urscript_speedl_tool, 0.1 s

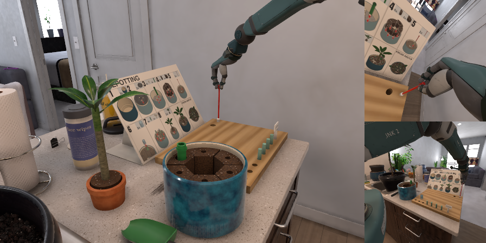R 148 262 1088, 0 100 0, -58 0 81, 4, tips 15 36 124, 24 54 125, 6 56 125. Base. Camera 1358, -1 36 93, 100 3 0

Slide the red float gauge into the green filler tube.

speedl(in_tool([0.021, -0.009, -0.083, 0.00, 0.00, 0.00]), a=5)
rq_move(255)
set_thumb([0.000, 0.000, 0.000])
set_index([0.000, 0.000, 0.000])
set_middle([0.000, 0.000, 0.000])
set_base([0.000, 0.000, 0.00])
